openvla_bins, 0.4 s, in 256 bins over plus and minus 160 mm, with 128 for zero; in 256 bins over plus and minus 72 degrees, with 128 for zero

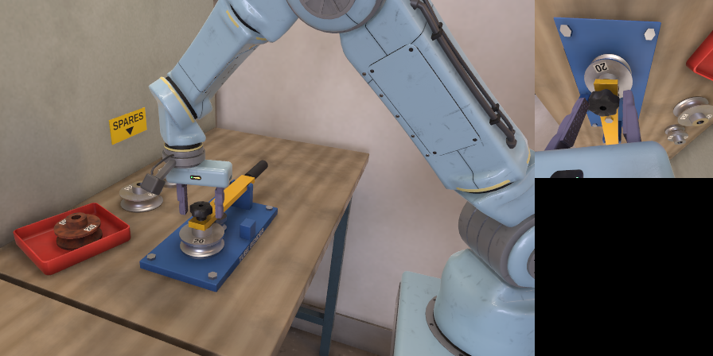R -141 51 710, -4 91 42, -99 -9 10, 52. Base. Camera 446, 4 -91 -42

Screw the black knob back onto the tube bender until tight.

134 135 114 131 50 92 185 128 128 128
